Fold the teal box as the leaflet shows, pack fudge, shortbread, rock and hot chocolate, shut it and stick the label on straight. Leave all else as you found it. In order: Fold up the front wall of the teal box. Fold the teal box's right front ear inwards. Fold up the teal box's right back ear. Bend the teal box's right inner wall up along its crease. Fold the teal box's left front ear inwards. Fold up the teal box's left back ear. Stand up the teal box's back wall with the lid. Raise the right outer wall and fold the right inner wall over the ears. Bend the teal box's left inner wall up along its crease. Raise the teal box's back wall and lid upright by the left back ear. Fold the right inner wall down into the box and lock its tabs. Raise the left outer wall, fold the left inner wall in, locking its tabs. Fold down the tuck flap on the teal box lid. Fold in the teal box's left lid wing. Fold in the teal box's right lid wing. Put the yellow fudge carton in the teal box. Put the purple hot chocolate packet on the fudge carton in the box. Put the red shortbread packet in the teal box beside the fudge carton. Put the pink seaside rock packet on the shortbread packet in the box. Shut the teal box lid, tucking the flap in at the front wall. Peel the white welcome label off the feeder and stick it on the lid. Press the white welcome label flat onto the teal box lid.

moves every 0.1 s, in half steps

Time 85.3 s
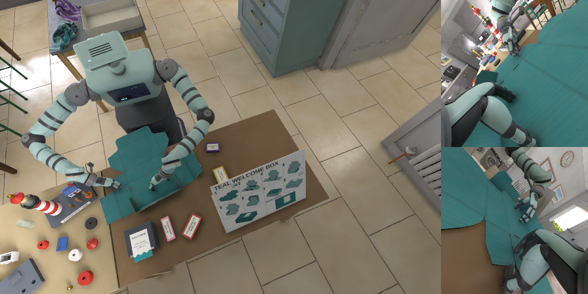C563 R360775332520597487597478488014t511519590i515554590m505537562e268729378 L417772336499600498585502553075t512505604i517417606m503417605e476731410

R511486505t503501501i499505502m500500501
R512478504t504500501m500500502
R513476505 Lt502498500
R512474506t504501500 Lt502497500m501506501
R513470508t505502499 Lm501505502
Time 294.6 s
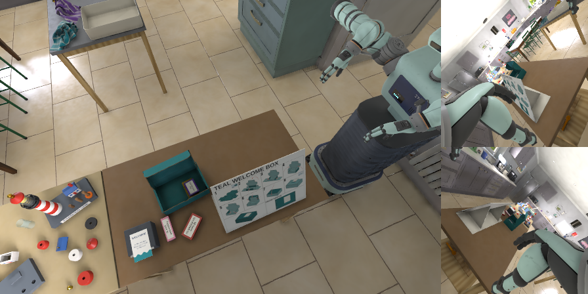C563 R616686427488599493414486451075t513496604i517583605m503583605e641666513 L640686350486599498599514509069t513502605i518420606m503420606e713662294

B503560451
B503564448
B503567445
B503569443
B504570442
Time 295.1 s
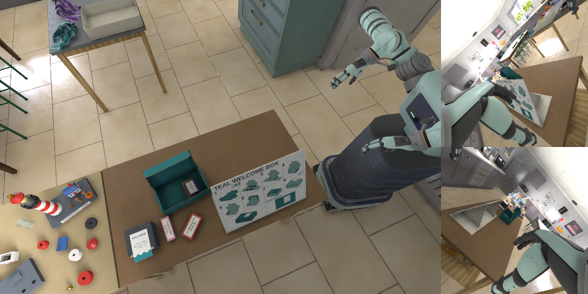C563 R627686416487599496406486470075t513496604i517583605m503583605e669666496 L634686337486599501598514489069t513502605i518420606m503420606e694662267

B504570443
B504569444
B503567444
B503564446
B503561450
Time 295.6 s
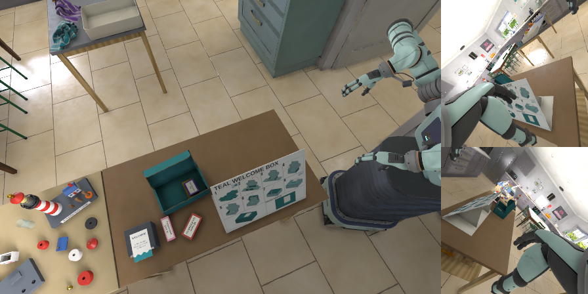C563 R635686403486599499401486491075t513496604i517583605m503583605e693666472 L625686324487599505594514468069t513502605i518420606m503420606e669662243

B503557454
B502552458
B502546462
B501539467
B501533473
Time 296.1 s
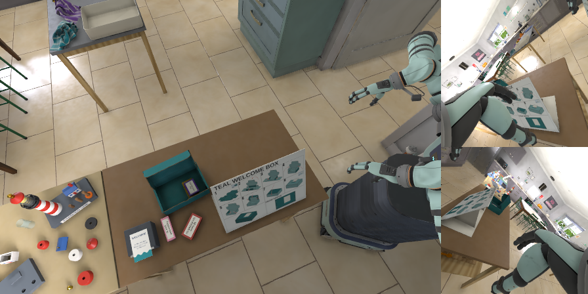C563 R639686392486599501401486506075t513496604i517583605m503583605e708666452 L617686316488599507588514454069t513502605i518420606m503420606e648662230

B500525479
B500517485
B500510492
hold
B501503499
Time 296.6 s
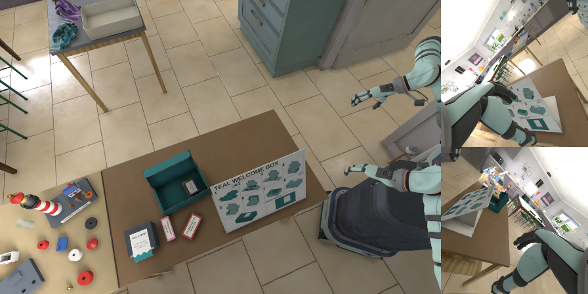C563 R640686389486599502402486511075t513496604i517583605m503583605e712666445 L615686314488599507585514450069t513502605i518420606m503420606e641662226

B502506498
B503511496
B504515494
B506519492
B507523491
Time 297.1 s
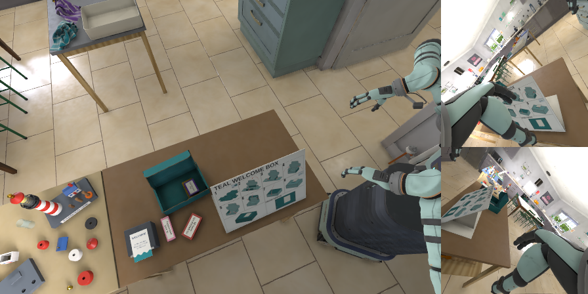C563 R638686386486599502402486513075t513496604i517583605m503583605e710666440 L611686311488599507584514448069t513502605i518420606m503420606e636662222

B507527490
B508530488
B509534486
B511537485
B512540484
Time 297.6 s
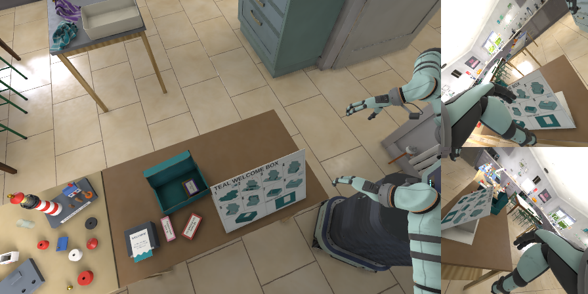C563 R632686377486599502402486517075t513496604i517583605m503583605e706666426 L602686303488599508582514445069t513502605i518420606m503420606e621662212

B512544483
B513547482
B515549480
B515552479
B516556478
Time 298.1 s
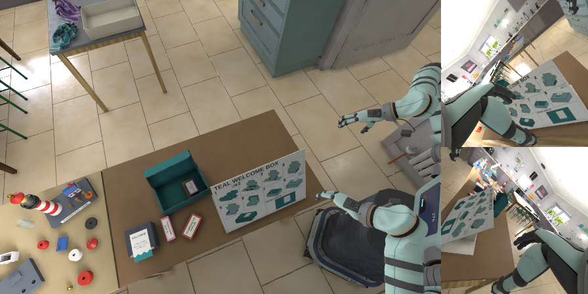C563 R620686361486599503404486525075t513496604i517583605m503583605e698666406 L584686290489599509578514438069t513502605i518420606m503420606e598662199

B517558477
B518560476
B518562476
B518564475
B519565474
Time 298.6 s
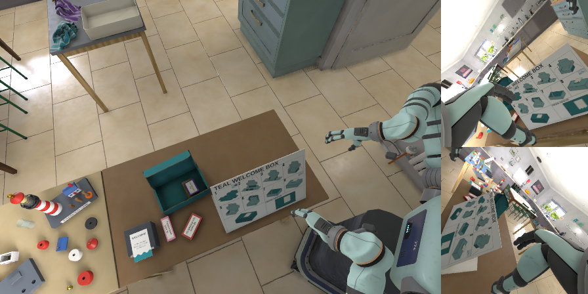C563 R604686343487599505407486533075t513496604i517583605m503583605e686666381 L561686276490599510572514432069t513502605i518420606m503420606e567662184

B520567473
B520568473
B521569472
B521570472
B521571472
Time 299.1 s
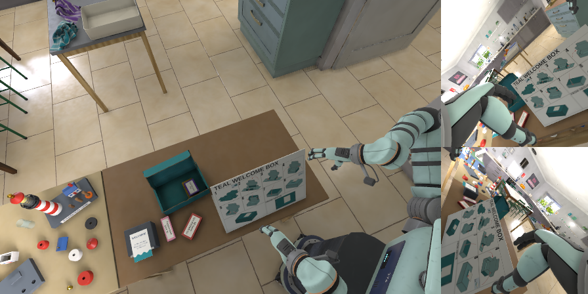C563 R584686326487599506411486543075t513496604i517583605m503583605e669666354 L535686263491599511564514424069t513502605i518420606m503420606e530662171

B521571472
B521572471
B521572471
B521571472
B522571472
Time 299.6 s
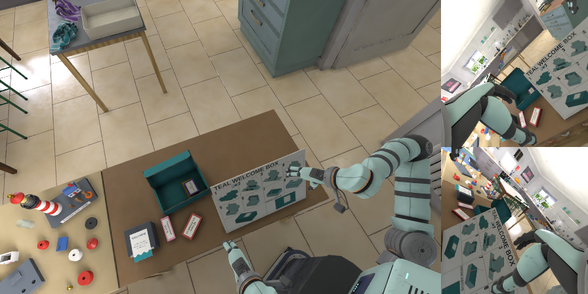C563 R561686309488599507416486553075t513496604i517583605m503583605e649666328 L506686252492599512555514418069t513502605i518420606m503420606e491662161

B521570472
B521570472
B520569473
B520567473
B519565474
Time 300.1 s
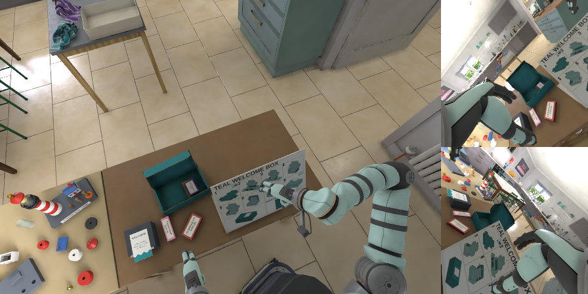C563 R537686295489599509422486561075t513496604i517583605m503583605e628666306 L476686245493599513546514412069t513502605i518420606m503420606e452662156

B519564475
B518562475
B518560476
B517558477
B516556478
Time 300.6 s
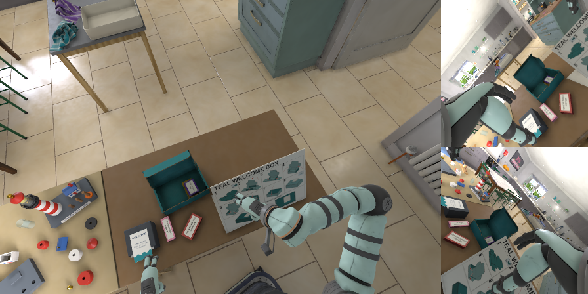C563 R516686286490599510428486568075t513496604i517583605m503583605e606666287 L450686241495599513538514408069t513502605i518420606m503420606e418662155

B515553479
B514550480
B514547481
B513544482
B512541484
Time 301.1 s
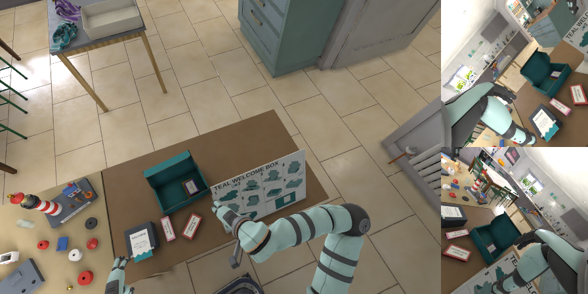C563 R499686280491599510433486573075t513496604i517583605m503583605e588666274 L430686240496599513531514406069t513502605i518420606m503420606e390662157

B511538485
B510534486
B508531488
B507527490
B506523491
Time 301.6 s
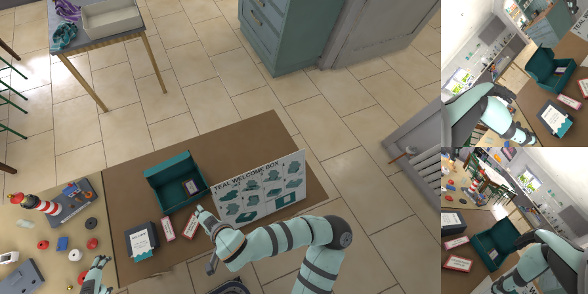C563 R486686276491599511437486577075t513496604i517583605m503583605e575666266 L415686240496599514526514405069t513502605i518420606m503420606e371662159

B506519492
B505516494
B503512495
B502508497
hold
